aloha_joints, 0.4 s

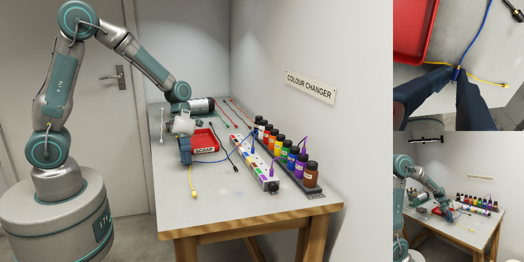R joints -22 18 120 151 -47 24, 470 80 13, 11 -34 -93, 30 -88 36, 14. Torso joints 36. Base. Camera 578 -801 506, -7 92 -39, 100 6 -4
[-0.377, 0.313, 2.094, 2.631, -0.823, 0.419, 0.15, 0.036, 0.000, 0.000, 0.000]

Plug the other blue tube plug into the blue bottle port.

[-0.385, 0.335, 2.093, 2.606, -0.814, 0.460, 0.07, 0.036, 0.000, 0.000, 0.000]
